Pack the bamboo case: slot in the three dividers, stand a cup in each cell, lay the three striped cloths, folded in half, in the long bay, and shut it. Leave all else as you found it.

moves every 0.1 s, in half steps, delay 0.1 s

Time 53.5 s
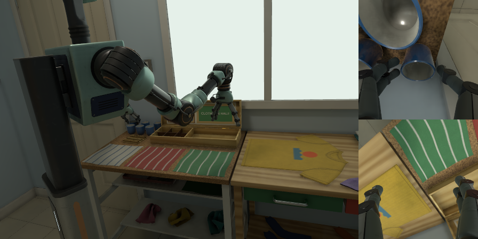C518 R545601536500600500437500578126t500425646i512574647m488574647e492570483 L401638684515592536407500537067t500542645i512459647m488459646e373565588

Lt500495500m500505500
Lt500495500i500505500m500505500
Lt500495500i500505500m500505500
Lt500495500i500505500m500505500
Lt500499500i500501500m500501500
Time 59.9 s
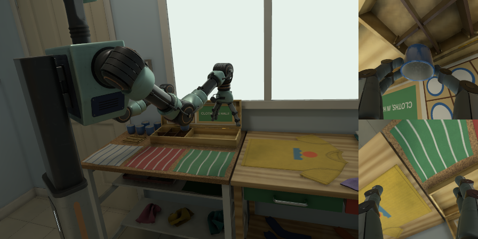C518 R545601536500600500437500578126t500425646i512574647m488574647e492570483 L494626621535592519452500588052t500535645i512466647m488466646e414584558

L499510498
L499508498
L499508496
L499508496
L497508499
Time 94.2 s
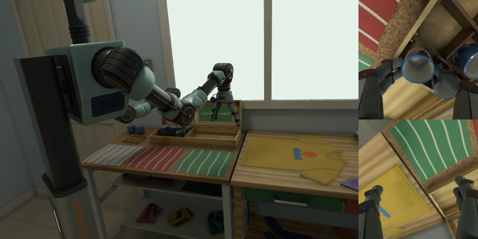C518 R545601536500600500437500578126t500425646i512574647m488574647e492570483 L488635604509600503477500597051t500535645i512467646m488467647e420584552

L499496498
L499496498
hold
hold
hold
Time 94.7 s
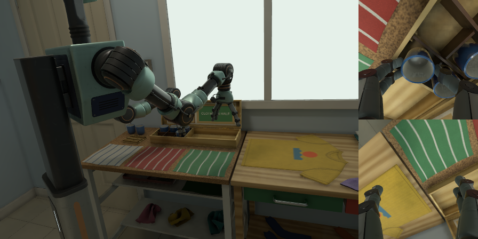C518 R545601536500600500437500578126t500425646i512574647m488574647e492570483 L488635604509600502477500597051t500535645i512467646m488467647e421584552

hold
L497498497t500490498i500507499m500508499
Lt500498500i500501500m500501500
Lt500501500i500499500m500499500
Lt500503500i500498500m500497500
Lt500503500i500496500m500496500
Lt500504500i500495500m500495500
hold
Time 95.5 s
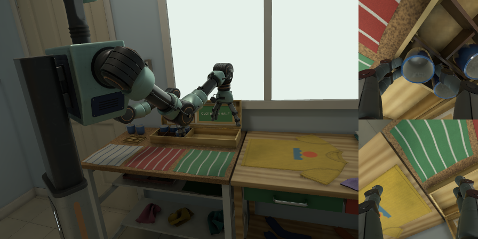C518 R545601536500600500437500578126t500425646i512574647m488574647e492570483 L487635604509600503477500597059t500539646i512464647m488463647e420584552

Lm500498500
L499498498i500496500
Li500496500
Li500496500
Li500496500
Li500495500
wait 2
L499484496t500502500i500493501m500498500
L495470498
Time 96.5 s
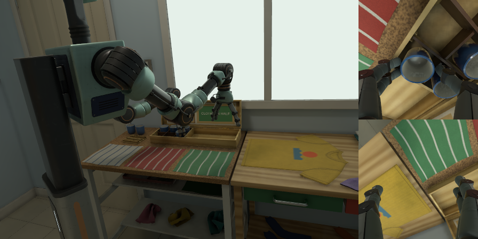C518 R545601536500600500437500578126t500425646i512574647m488574647e492570483 L487634604509600502477500597064t500541646i512459646m488461647e420584552

L489460504i500499500
L474456512i500502500
L454468521500502500500
L436484530498504501500i500502500
L430494535498504501500
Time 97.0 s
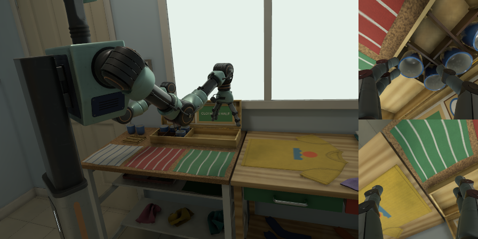C518 R545601536500600500437500578126t500425646i512574647m488574647e492570483 L478626608509600502479500598067t500542646i512458647m488459647e414585556

L426496536500504500500
L423496535500504500500
L425496534500506500500
L425496534
L426496536500504500500
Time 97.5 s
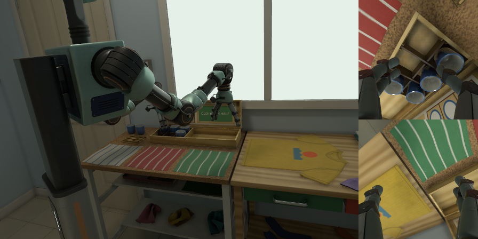C518 R545601536500600500437500578126t500425646i512574647m488574647e492570483 L458625618509600502483500599067t500542646i512458647m488459647e395586565

L424496537500504500500
L426496536500504500500
L430496541501504502500
L436498545500504500500
L441498554500506500500
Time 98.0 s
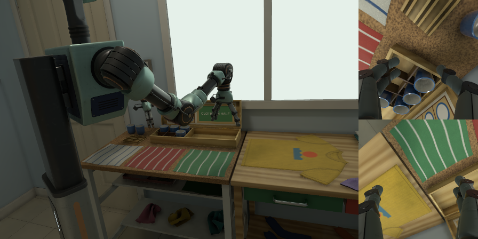C518 R545601536500600500437500578126t500425646i512574647m488574647e492570483 L439625630509600501487500599067t500542646i512458647m488459647e377580574

L448498560
L449498564500504500500
L451498563500506500500
L451498563
L453500558503504501500
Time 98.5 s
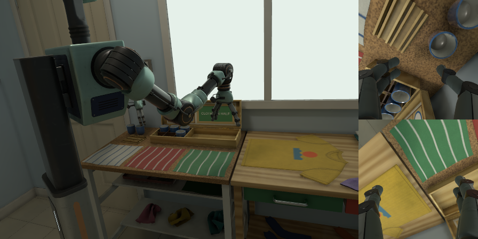C518 R545601536500600500437500578126t500425646i512574647m488574647e492570483 L424625647509600500491501600067t500542646i512458647m488459647e373572582

L460510549503504501500
L470522535
L484526519
L494526507
L499524498
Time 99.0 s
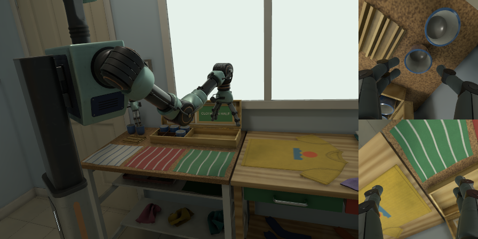C518 R545601536500600500437500578126t500425646i512574647m488574647e492570483 L418631656508600500493500600067t500542646i512458647m488459647e376569585

L499522496
L499518496500500500500
L499516496
L499510496
L501504497
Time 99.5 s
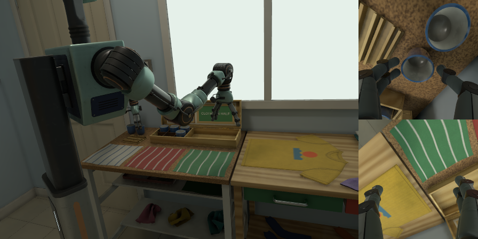C518 R545601536500600500437500578126t500425646i512574647m488574647e492570483 L417637656508600500493501600067t500542646i512458647m488459647e378570584

L501500497
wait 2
Lt500496500i500504500m500504500
Lt500495500i500505500m500505500
Li500505500
Lt500495500i500505500m500505500
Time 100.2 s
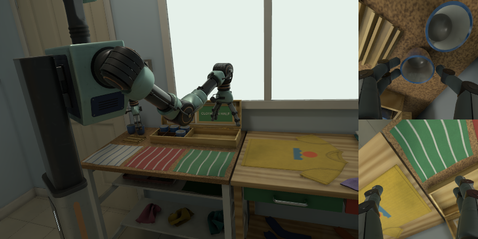C518 R545601536500600500437500578126t500425646i512574647m488574647e492570483 L418637656508600500493500600060t500539646i512462647m488462647e379570584

Lt500495500i500505500m500505500
Lt500495500i500505500m500505500
Lt500499500i500501500m500501500
Lt500493499i500505499m500505499
Lt500487497i500509498m500509498
Lt500483496i500512497m500512497
hold
Lt500483496i500513498m500513498
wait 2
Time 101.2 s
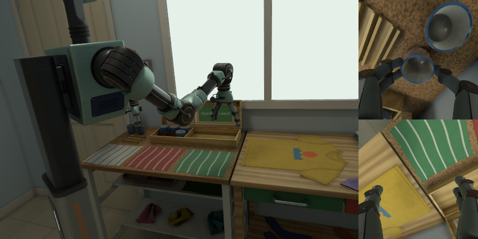C518 R545601536500600500437500578126t500425646i512574647m488574647e492570483 L418637656508600500493500600052t500535645i512466646m488466646e379570584

L498484494
L496470489
L492454479
L493444469
L497444456
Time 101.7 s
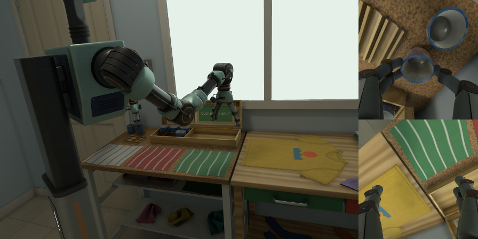C518 R545601536500600500437500578126t500425646i512574647m488574647e492570483 L417631654508600500493500600052t500535645i512466647m488466647e371570583

L506454447
L522470439500496500500
L537486437500494500500
L545492438499494498500
L552494438499494498500
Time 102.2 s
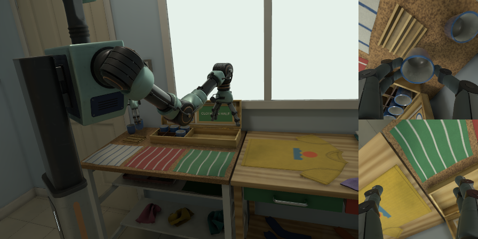C518 R545601536500600500437500578126t500425646i512574647m488574647e492570483 L423623639508600501490500600052t500535645i512466647m488466647e364573579

L550496439498494501500
L550494439498494501500
L555494446500494500500
L562494454500496500500
L566494461500496500500
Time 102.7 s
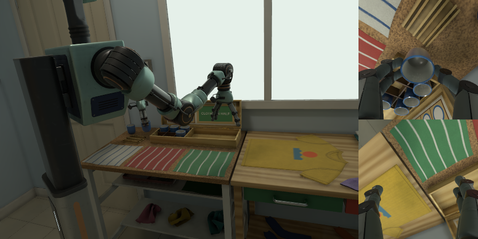C518 R545601536500600500437500578126t500425646i512574647m488574647e492570483 L437622624508600501485500599052t500535645i512466647m488466647e375582572

L570496465500496500500
L573496467
L571494467500498500500
L571494467
L568496471
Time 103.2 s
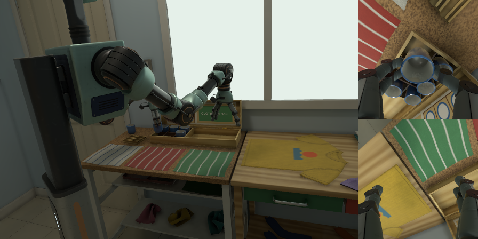C518 R545601536500600500437500578126t500425646i512574647m488574647e492570483 L457621615508600501482500598052t500535645i512466647m488466647e397587564

L559502474
L545510477
L529518485
L512522493
L501522497
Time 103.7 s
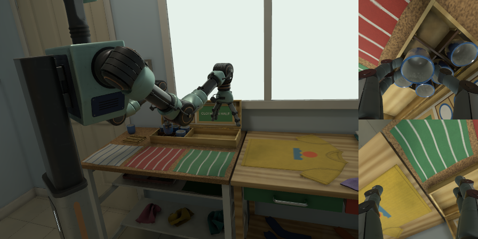C518 R545601536500600500437500578126t500425646i512574647m488574647e492570483 L470625610508600501482500598052t500535645i512466647m488466647e407587558

L499524496
L499524496
L499522498
L499518498
L499514498
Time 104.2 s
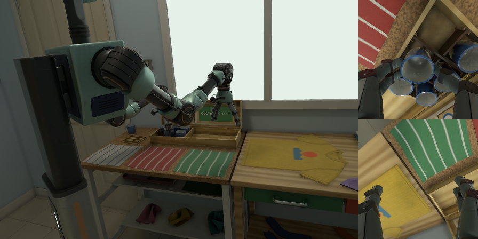C518 R545601536500600500437500578126t500425646i512574647m488574647e492570483 L470632610508600501482500598052t500535645i512466647m488466647e406588557

L497508499
hold
L499496498
hold
hold
L499500498
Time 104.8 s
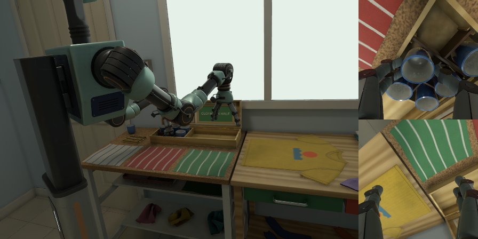C518 R545601536500600500437500578126t500425646i512574647m488574647e492570483 L470633610508600501482500598052t500535645i512466647m488466647e406588557

L499504498
L499506496
L499504496
L499504498
L497504499
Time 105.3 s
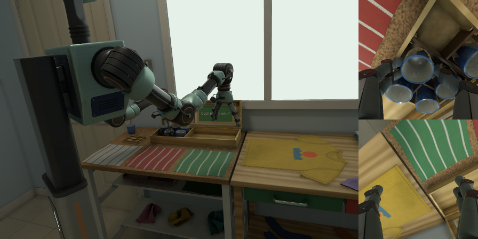C518 R545601536500600500437500578126t500425646i512574647m488574647e492570483 L470635610508600501482500598052t500535645i512466647m488466647e406588557

L499496496
hold
L499498498
hold
hold
hold
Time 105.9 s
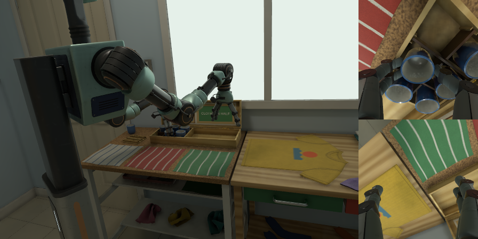C518 R545601536500600500437500578126t500425646i512574647m488574647e492570483 L470635610508600501482500598053t500536646i512466647m488466647e406588557

Lt500488498i500509499m500509499
Lt500497500i500503500m500503500
Lt500501500i500499500m500499500
Lt500502500i500498500m500498500
Lt500503500i500496500m500496500
Li500496500
Li500495500
Li500495500
Li500494500
hold
L499496498i500494501
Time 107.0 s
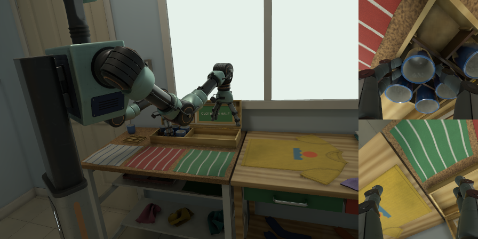C518 R545601536500600500437500578126t500425646i512574647m488574647e492570483 L470635610508600501482500598060t500539646i512461646m488462647e406588557

L499494498
L499492498i500499500
Li500502500
Li500503500
L497496499
Li500502500
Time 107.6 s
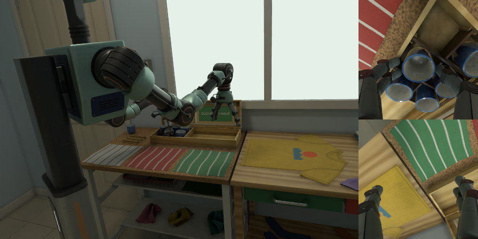C518 R545601536500600500437500578126t500425646i512574647m488574647e492570483 L470634610508600501482500598061t500539646i512460647m488462647e406588557

L499494498t500503500i500498500m500497500
L499484498
L497470499
L487460505
L474458512
